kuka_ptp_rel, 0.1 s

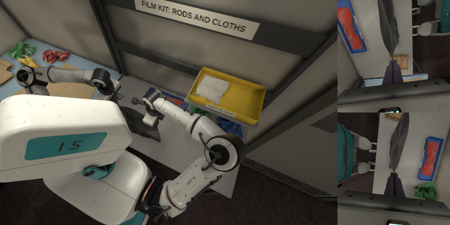R joints 143 22 -116 112 133 -68 -17, 356 -46 254, 7 8 -99, 100 -1 7, 2. L joints 128 46 -101 120 -66 98 -20, 361 209 254, 8 14 -99, -100 1 -7, 2. Torso joints 327. Base. Camera 77 -259 973, 44 22 -87, 43 -90 -1

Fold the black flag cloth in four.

R: PTP_REL {A1 -0.95, A2 -0.36, A3 -0.80, A4 -0.21, A5 -1.73, A6 1.14, A7 0.08}
R: GRIP(0.1)
L: PTP_REL {A1 -1.01, A2 -0.41, A3 -0.61, A4 -0.12, A5 -2.16, A6 -0.92, A7 0.06}
L: GRIP(0.0)
